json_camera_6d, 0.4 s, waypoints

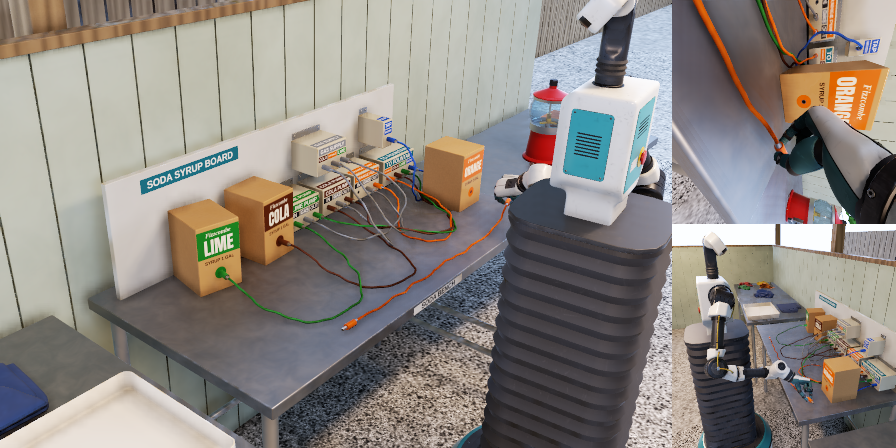R 561 -71 2445, 25 39 89, -92 -19 34, 3, tips 14 35 124, 16 60 125, 7 45 63, -10 42 56, -22 42 51. Base. Camera 1053, 1 -90 -44
{"arm": {"position": [0.561, -0.071, 2.445], "rotation": [-0.301, 0.901, -0.313, -0.921, -0.190, 0.339], "gripper": 0.003, "thumb": [0.014, 0.035, 0.124], "index": [0.016, 0.060, 0.125], "middle": [0.007, 0.045, 0.063], "ring": [-0.010, 0.042, 0.056], "little": [-0.022, 0.042, 0.051]}, "base": [0.000, 0.000, 0.000]}

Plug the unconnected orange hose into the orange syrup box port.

{"arm": {"position": [0.536, -0.080, 2.447], "rotation": [-0.081, 0.925, -0.371, -0.996, -0.057, 0.074], "gripper": 0.000, "thumb": [0.016, 0.047, 0.121], "index": [0.018, 0.048, 0.121], "middle": [0.007, 0.045, 0.063], "ring": [-0.010, 0.043, 0.056], "little": [-0.021, 0.041, 0.051]}, "base": [0.000, 0.000, 0.001]}
